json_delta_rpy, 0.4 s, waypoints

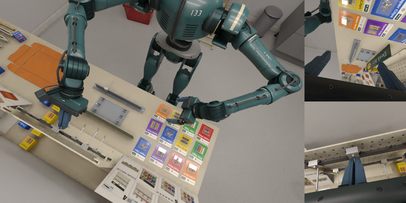R 731 -156 330, 70 -1 -72, 1 -100 2, 3. L 429 167 189, 1 -63 -77, 100 1 0, 110. Base. Camera 739 137 878, -39 -11 -91, -46 88 9

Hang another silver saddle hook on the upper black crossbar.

{"right": {"position": {"x": 0.0, "y": 0.0, "z": -12.0}, "rotation": {"roll": 0.5, "pitch": -1.6, "yaw": -0.4}, "grip": 0.00}, "left": {"position": {"x": -0.4, "y": -0.2, "z": 0.2}, "rotation": {"roll": -0.1, "pitch": -0.6, "yaw": 0.0}}, "base": {"forward": 0.5, "left": -0.5, "turn_left": 0.0}}
